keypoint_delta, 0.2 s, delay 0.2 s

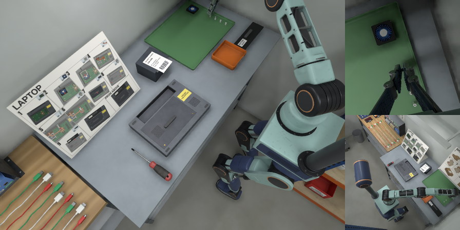R 215 840 1063, -18 97 15, 65 0 76, 8. Base. Camera 884, 0 89 45, 100 0 0

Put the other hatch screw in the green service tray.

R500509500505499505495499494 B500500500
